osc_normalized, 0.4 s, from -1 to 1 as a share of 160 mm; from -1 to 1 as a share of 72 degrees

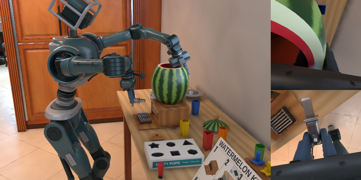R 347 -101 198, 17 3 -98, -15 -99 -6, 21. L 632 114 283, 38 10 -92, 89 24 40, 22. Base. Camera 477 -1533 750, -8 94 -33, 100 8 -1

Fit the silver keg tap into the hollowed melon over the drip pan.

[0.032, 0.346, 0.010, -0.024, -0.039, 0.214, 0.99, 0.016, 0.002, 0.035, 0.013, -0.025, -0.002, 1.00, 0.000, 0.000, 0.000]
